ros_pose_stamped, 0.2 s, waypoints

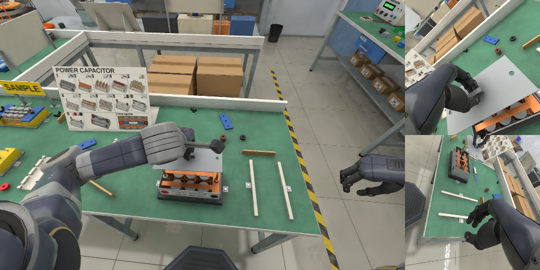R 333 -378 207, -1 0 -100, 42 91 0, 15, tips 15 32 124, 24 62 125, 6 62 125, -10 40 66, -21 39 59. L 404 85 195, 1 -1 -100, -100 -2 -1, 7, tips 15 -35 124, 23 -57 125, 7 -56 126, -10 -42 56, -22 -41 51. Base. Head 6 50. Camera 109 7 650, 64 7 -77, 11 -99 0
right_pose: {position: {x: 0.3330, y: -0.3778, z: 0.2066}, orientation: {x: -0.217, y: -0.976, z: 0.001, w: 0.002}}
right_gripper: {position: 0.0155}
right_thumb: {thumb_x: 0.0151, thumb_y: 0.0317, thumb_z: 0.1239}
right_index: {index_x: 0.0242, index_y: 0.0622, index_z: 0.1252}
right_middle: {middle_x: 0.0060, middle_y: 0.0621, middle_z: 0.1250}
right_ring: {ring_x: -0.0098, ring_y: 0.0398, ring_z: 0.0659}
right_little: {little_x: -0.0213, little_y: 0.0388, little_z: 0.0593}
left_pose: {position: {x: 0.4037, y: 0.0847, z: 0.1947}, orientation: {x: 0.715, y: -0.699, z: 0.008, w: 0.002}}
left_gripper: {position: 0.0066}
left_thumb: {thumb_x: 0.0152, thumb_y: -0.0349, thumb_z: 0.1244}
left_index: {index_x: 0.0233, index_y: -0.0567, index_z: 0.1254}
left_middle: {middle_x: 0.0066, middle_y: -0.0563, middle_z: 0.1257}
left_ring: {ring_x: -0.0103, ring_y: -0.0419, ring_z: 0.0564}
left_little: {little_x: -0.0217, little_y: -0.0412, little_z: 0.0514}
base: {forward: 0.0000, left: 0.0000, turn_left: 0.000}
head: {pan: 0.110, tilt: 0.874}

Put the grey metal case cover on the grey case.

right_pose: {position: {x: 0.3332, y: -0.3775, z: 0.2070}, orientation: {x: -0.217, y: -0.976, z: 0.001, w: 0.002}}
right_gripper: {position: 0.0161}
right_thumb: {thumb_x: 0.0152, thumb_y: 0.0318, thumb_z: 0.1239}
right_index: {index_x: 0.0240, index_y: 0.0623, index_z: 0.1246}
right_middle: {middle_x: 0.0059, middle_y: 0.0617, middle_z: 0.1246}
right_little: {little_x: -0.0207, little_y: 0.0389, little_z: 0.0589}
left_pose: {position: {x: 0.3801, y: 0.0801, z: 0.1586}, orientation: {x: 0.715, y: -0.699, z: 0.004, w: 0.006}}
left_gripper: {position: 0.0000}
left_thumb: {thumb_x: 0.0171, thumb_y: -0.0557, thumb_z: 0.1163}
left_index: {index_x: 0.0216, index_y: -0.0470, index_z: 0.1218}
left_middle: {middle_x: 0.0056, middle_y: -0.0451, middle_z: 0.1207}
left_ring: {ring_x: -0.0096, ring_y: -0.0414, ring_z: 0.0565}
left_little: {little_x: -0.0210, little_y: -0.0403, little_z: 0.0521}
base: {forward: -0.0002, left: 0.0002, turn_left: 0.000}
